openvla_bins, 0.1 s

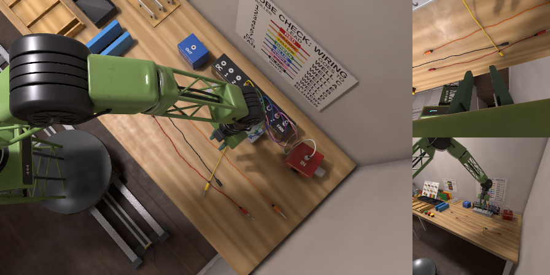R 35 19 1020, -28 40 87, 63 77 -15, 34. Camera 1188, -3 -17 -99

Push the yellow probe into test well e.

124 149 134 111 111 112 83
